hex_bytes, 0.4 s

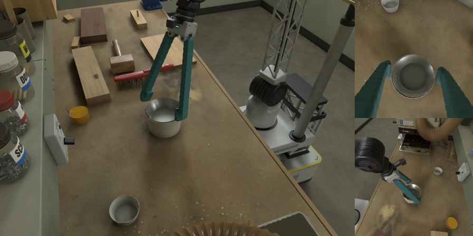R -55 661 753, -25 92 -30, -77 0 63, 143. Camera 775, 0 69 72, 100 0 0

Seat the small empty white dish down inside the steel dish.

7FF8008008008008003B1
